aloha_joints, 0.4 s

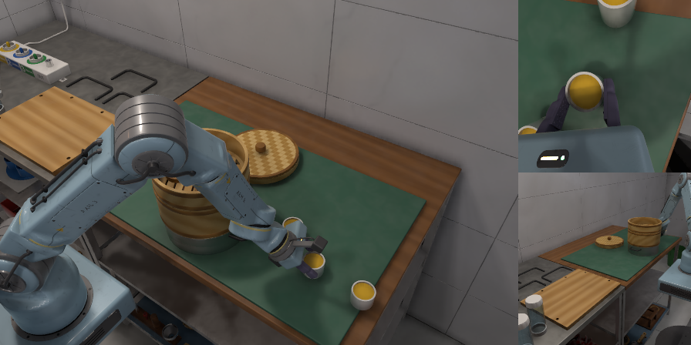R joints 58 42 19 119 -140 37 -46, 431 -420 41, 27 -60 -75, -91 -41 -1, 48. Torso joints 481. Camera -89 -676 865, 59 44 -68, 58 -81 -3
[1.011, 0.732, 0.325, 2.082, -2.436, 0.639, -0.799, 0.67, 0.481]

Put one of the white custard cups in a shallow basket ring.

[0.972, 0.569, 0.271, 2.087, -2.218, 0.469, -0.934, 0.55, 0.481]
